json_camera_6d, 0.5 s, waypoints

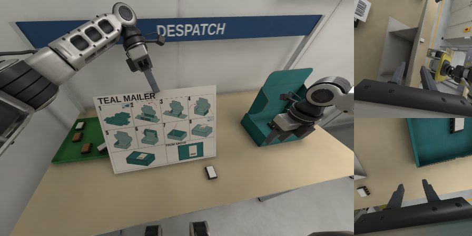R 366 80 439, 0 70 72, 98 -14 13, 48. L -72 -99 403, 39 87 30, 15 26 -95, 40. Base. Head -3 46. Camera 1309, 0 -70 -72
{"right": {"position": [0.366, 0.080, 0.439], "rotation": [-0.186, -0.706, 0.684, 0.982, -0.137, 0.127], "gripper": 0.048}, "left": {"position": [-0.072, -0.099, 0.403], "rotation": [0.908, -0.418, 0.031, 0.153, 0.261, -0.953], "gripper": 0.040}, "base": [0.000, 0.000, 0.000], "head": [-0.059, 0.799]}

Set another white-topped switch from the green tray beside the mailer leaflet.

{"right": {"position": [0.236, 0.123, 0.422], "rotation": [-0.186, -0.706, 0.683, 0.983, -0.137, 0.126], "gripper": 0.048}, "left": {"position": [-0.150, -0.146, 0.432], "rotation": [0.793, -0.529, 0.302, 0.472, 0.218, -0.854], "gripper": 0.040}, "base": [0.000, 0.000, 0.000], "head": [-0.058, 0.799]}
